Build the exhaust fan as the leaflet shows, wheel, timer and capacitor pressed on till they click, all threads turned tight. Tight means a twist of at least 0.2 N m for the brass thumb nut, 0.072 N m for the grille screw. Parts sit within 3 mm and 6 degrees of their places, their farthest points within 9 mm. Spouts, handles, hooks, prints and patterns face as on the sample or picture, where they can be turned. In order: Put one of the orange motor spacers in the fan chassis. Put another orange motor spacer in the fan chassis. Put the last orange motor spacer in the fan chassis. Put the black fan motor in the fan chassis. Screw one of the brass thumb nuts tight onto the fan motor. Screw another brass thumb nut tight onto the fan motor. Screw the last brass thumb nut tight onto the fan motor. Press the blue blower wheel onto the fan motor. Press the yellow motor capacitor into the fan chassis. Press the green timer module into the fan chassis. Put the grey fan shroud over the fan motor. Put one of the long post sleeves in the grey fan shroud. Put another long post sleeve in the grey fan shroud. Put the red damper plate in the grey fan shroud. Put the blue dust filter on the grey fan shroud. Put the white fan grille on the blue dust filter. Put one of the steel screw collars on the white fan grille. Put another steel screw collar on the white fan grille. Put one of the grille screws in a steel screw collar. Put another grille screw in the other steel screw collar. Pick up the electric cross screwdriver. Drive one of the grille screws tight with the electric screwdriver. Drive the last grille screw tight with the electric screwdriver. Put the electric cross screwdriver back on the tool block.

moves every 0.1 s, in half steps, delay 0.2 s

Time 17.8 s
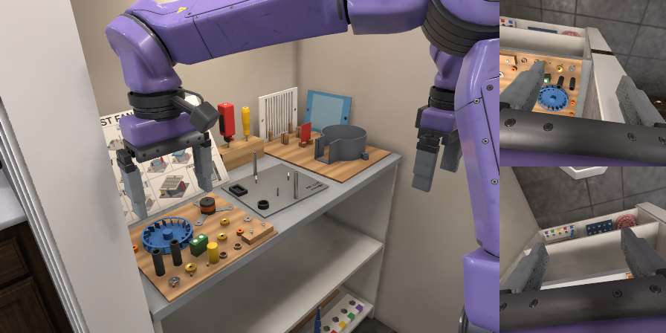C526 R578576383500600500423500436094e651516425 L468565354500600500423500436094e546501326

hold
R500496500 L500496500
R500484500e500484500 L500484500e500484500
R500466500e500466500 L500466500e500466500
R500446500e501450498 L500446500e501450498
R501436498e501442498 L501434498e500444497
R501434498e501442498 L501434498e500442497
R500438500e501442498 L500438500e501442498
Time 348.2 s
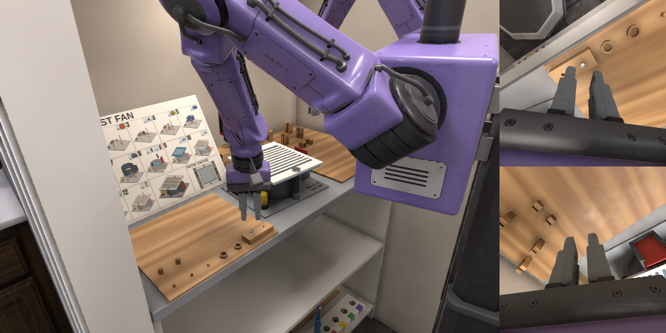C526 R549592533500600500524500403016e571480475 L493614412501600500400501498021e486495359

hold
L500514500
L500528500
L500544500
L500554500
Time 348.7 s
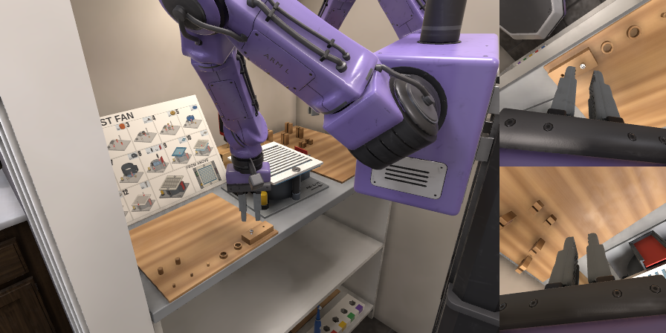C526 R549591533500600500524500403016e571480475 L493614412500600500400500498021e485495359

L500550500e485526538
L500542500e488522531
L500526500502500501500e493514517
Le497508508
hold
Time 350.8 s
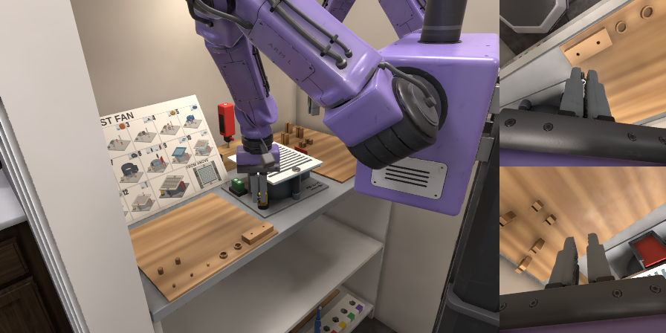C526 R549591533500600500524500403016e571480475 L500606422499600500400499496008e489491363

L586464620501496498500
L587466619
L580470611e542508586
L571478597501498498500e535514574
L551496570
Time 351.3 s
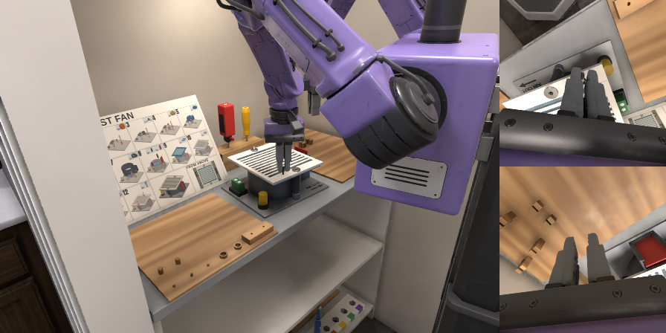C526 R549591533500600500524500403016e570480475 L517598446499600500400499494008e497489383

L530512544
L515516520503498500500
hold
hold
L500502500
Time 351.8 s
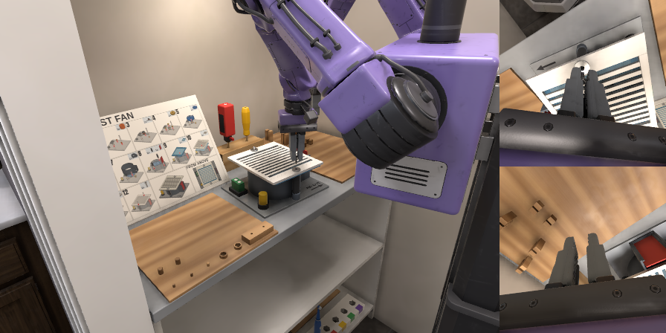C526 R549591533500600500524500403016e571480475 L525598457500600500400500493008e503492394

hold
hold
L500504500
L500508500
L500512500
L500514500
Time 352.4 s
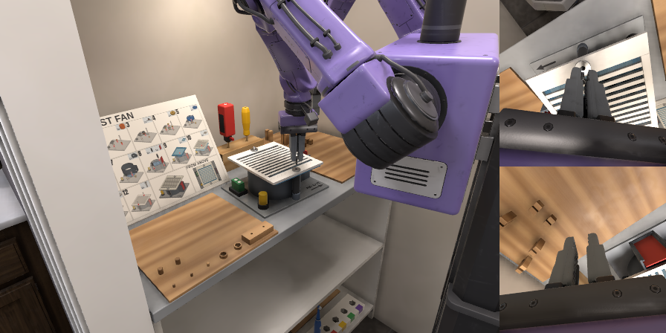C526 R549591533500600500524500403016e571480475 L525599457500600501400500493008e503492395

L498514499
L500514497
L500514497
L501516498
L500516500
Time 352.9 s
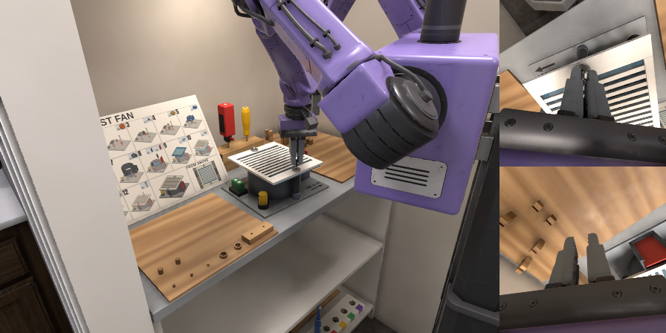C526 R549591533500600500524500403016e571480475 L525601457500600501400500493008e503493396

L500516500
L500516500
L500516500
L500514500
hold
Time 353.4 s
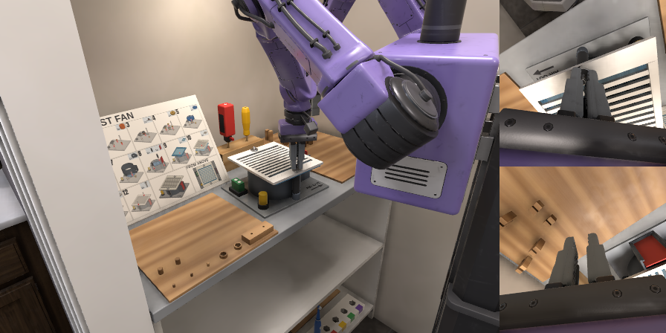C526 R549591533500600500524500403016e571480475 L525605457500600500400500493008e503494398

hold
L500500500
hold
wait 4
L500500500500500500510
hold
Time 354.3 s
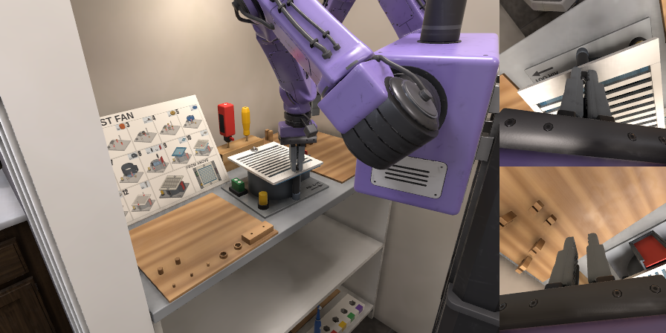C526 R549591533500600500524500403016e571480475 L525606457500600500400500493008e503495399

hold
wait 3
R485494497500498500500 L500486500
R467488494500494500500 L497472498
R439478489500490500500 L479460492
R416470484500486500503 L454460485
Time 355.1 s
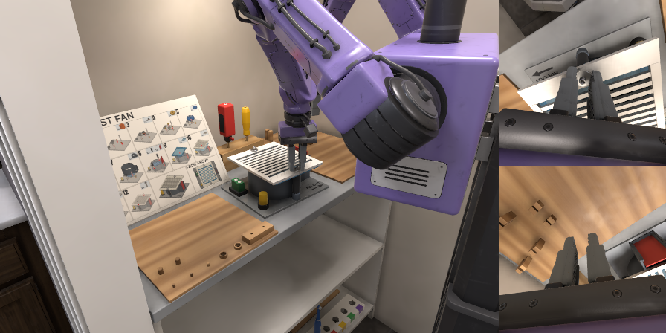C526 R548591533500600500524500403016e570480475 L525606457500600500400500493018e503495398

R392464479500482500500 L419472472
R374458477500480500507e483512496 L392486465498500499500
R364456474500478500500e486512510 L373498458
R361452475499478502508e486514520 L366504457
R361452475500478503500e474522519 L365506455
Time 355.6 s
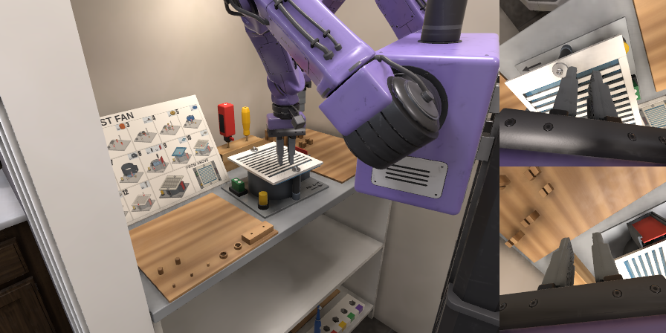C526 R532586530500600500534500406027e567481472 L515599454500600501400500493018e499492390

R363452476500478503508 L366506454
R361452475500478503500 L366506454e452530436
R361452475500478500508 L365506455e456534441
R359452473500478500500 L365506455e461536445
R364456474499478502508 L366506457e466536451
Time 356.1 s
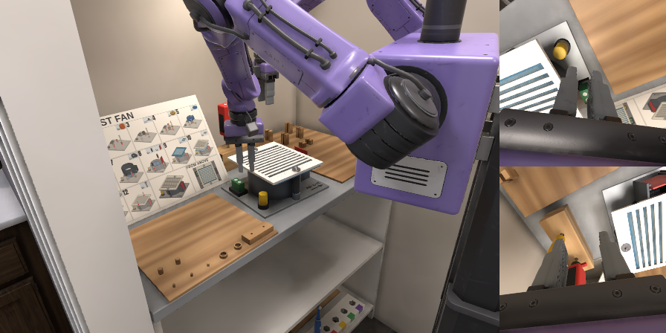C526 R504576526500600500548500412043e562486475 L488600446501600500400501493018e487497377

R377474476500478503500 L379506460499500502500e472534460
R398496481500478503504 L395504465e478528469
R430516487500482503500 L419502472e483522478
R459528493500486503500 L443502479
R482524497 L468500487
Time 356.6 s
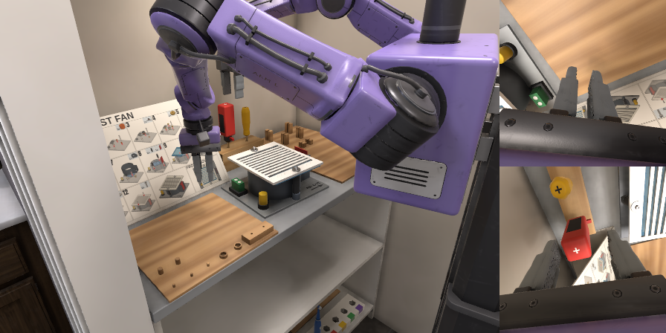C526 R478569521500600500560500420063e551501481 L463601437501600500400501493018e480504367

L486500495
hold
hold
hold
R500508503500494500500 L500500500
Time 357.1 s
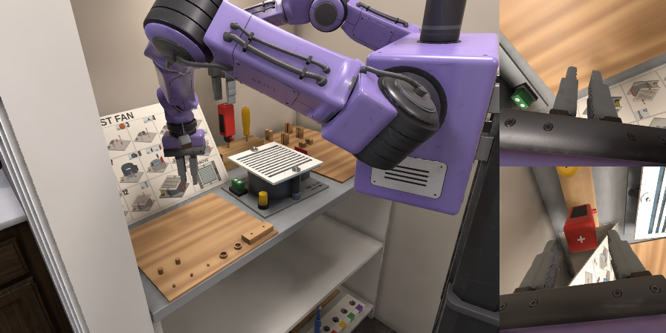C526 R473573520499600500565501424063e548507482 L455601435500600500400500493018e479506365

R500518503497490500500
R502542504497488500500
R500564503497490500500
R500578503
R499578502
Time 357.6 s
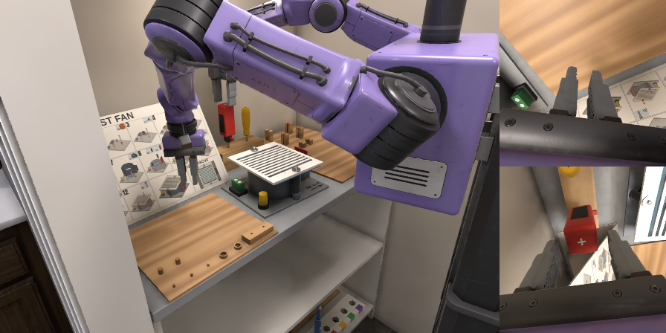C526 R473576520499600499568500427063e548508483 L455601435500600500400500493018e479506366

R500564500
R500548500
hold
hold
R500504500
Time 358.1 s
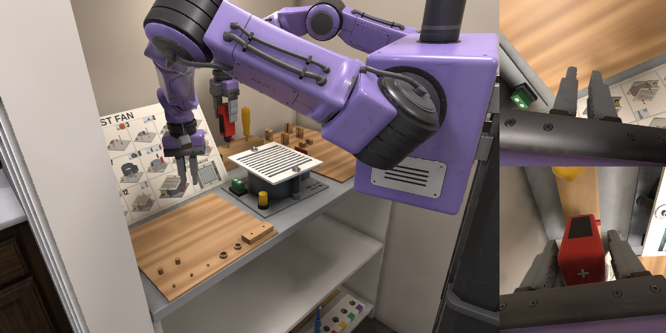C526 R473589521499600498570500429063e546512484 L455602435500600500400500493018e479506366

R500502500500500500460
R500500500500500500460
R500500500500500500460
R500500500500500500490
R500500500500500500490
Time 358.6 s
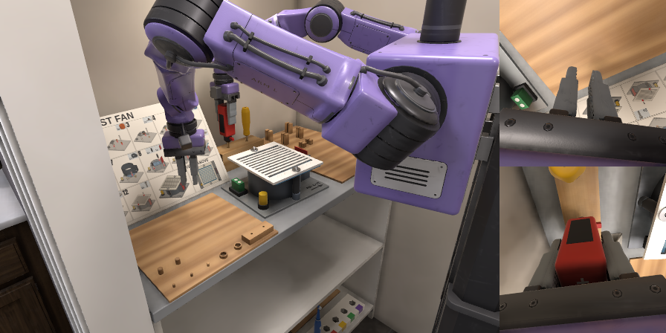C526 R473591521499600499570500429048e546513484 L455601435500600500400500493018e479506366

R500500500500500500490
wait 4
R502484501
R502468501
R500446500
R501432498
R501424498
R502422497
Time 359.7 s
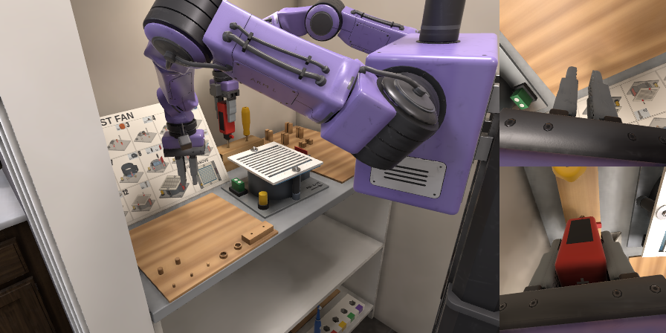C526 R473588521499600498570500429047e546512484 L455602435500600500400500493018e479506366

R510424490
R521428478
R542434454
R565438429501500498500e560394447
R585442408e579384444
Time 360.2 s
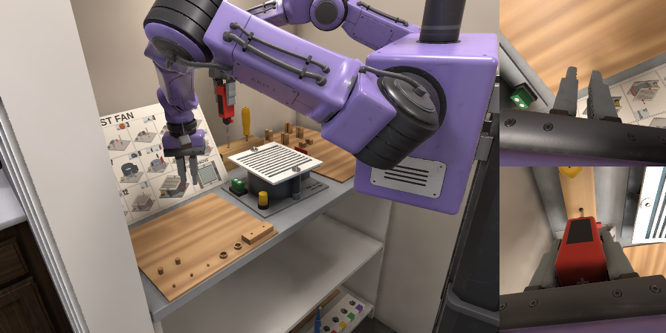C526 R474573520499600499570500429047e549505483 L455602435500600500400500493018e479506366

R594446400e594390451
R588454403e590408453
R578464415501500498500e580430464
R556486439e556456481
R533506460e532476496
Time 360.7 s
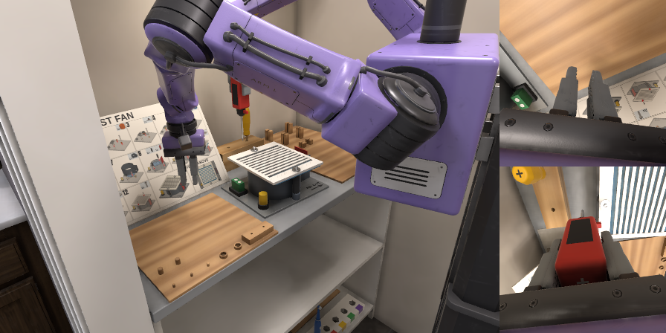C526 R489562504499600500570501429047e564484472 L455601435500600500400500493018e479506366

R517512480e514492505
hold
hold
hold
hold
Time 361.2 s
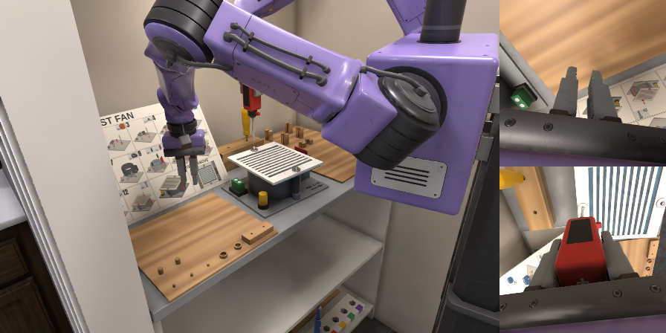C526 R496562495500600500570500429047e571478470 L455602435500600500400500493018e479506366

hold
R501500498
R500510500
R498522499497500500500
R500530497
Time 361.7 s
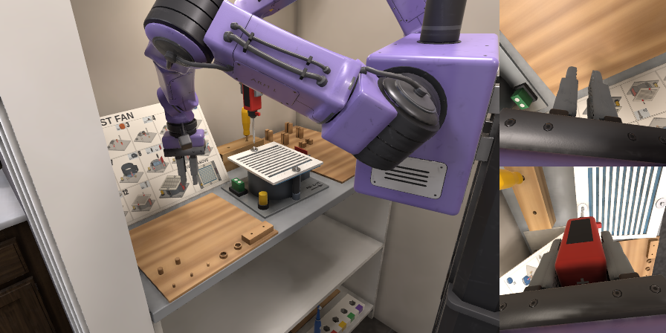C526 R496562495500600500570500429047e571478470 L455601435500600500400500493018e479506365

R500530497
R501526498
R501524498
R500520500
R499516502
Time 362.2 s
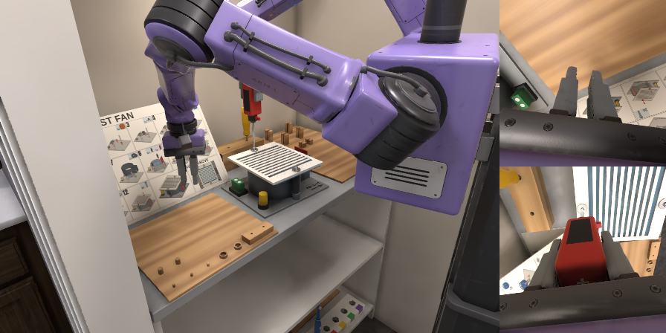C526 R496566495499600499570500429047e570479471 L455601435500600500400500493018e479506365

R498514503
R499512502
hold
hold
R500510500
